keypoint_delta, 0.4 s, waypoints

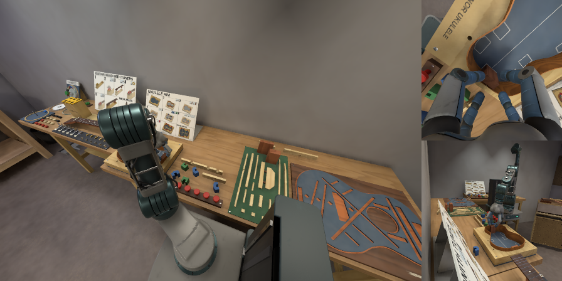R -278 600 539, 8 99 11, 33 -13 93, 48, tips 0 -32 159, 36 0 158, 0 34 158, -36 0 158. Base. Head -69 43. Camera 694, 0 68 73, 100 0 0

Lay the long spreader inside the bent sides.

R499479500502500504499501495t500500500i499500500m500500499r500500500 B500500500 E500500
